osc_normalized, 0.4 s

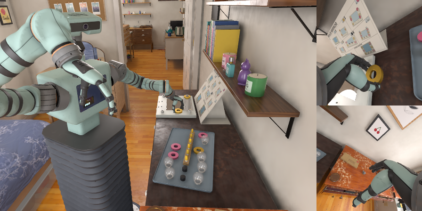R 452 -330 494, 0 0 -100, 100 0 0, 81, tips 13 -10 103, 18 89 104, 3 90 105. L 325 452 100, 0 -1 -100, -45 -89 1, 46, tips 13 -11 105, 18 -72 107, 4 -68 105. Base. Camera 810 -661 713, -44 79 -43, 88 48 -2

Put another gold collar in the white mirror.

[0.002, 0.001, 0.000, 0.000, 0.000, 0.000, -1.00, 0.000, 0.000, 0.000, 0.000, 0.000, 0.000, 0.000, 0.000, 0.000, -0.260, 0.434, 0.106, 0.005, -0.004, 0.408, 0.22, 0.000, 0.000, 0.000, 0.000, 0.000, 0.000, 0.000, 0.000, 0.000, 0.000, 0.000, 0.000]
